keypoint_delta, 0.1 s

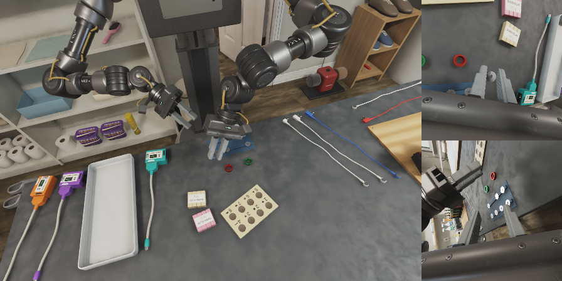R -121 534 494, 71 49 -50, -56 83 1, 40. L -41 559 369, -35 83 -43, -89 -44 -11, 18. Camera 1479, -8 79 60, 100 10 0

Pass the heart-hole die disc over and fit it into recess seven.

R462478513505495501497506501 L512499461512509508507499498
